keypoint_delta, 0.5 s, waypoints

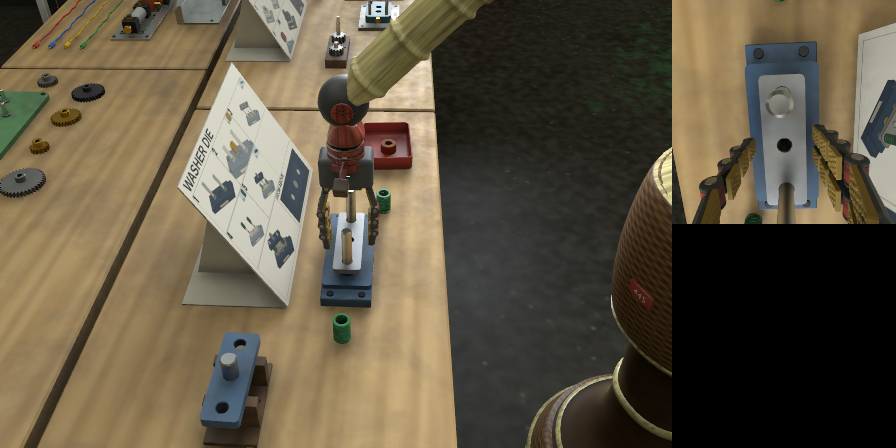R -2 807 938, 1 100 0, -100 1 8, 68. Camera 874, -2 64 77, 100 3 0

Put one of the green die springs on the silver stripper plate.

R515438517473504459482494501
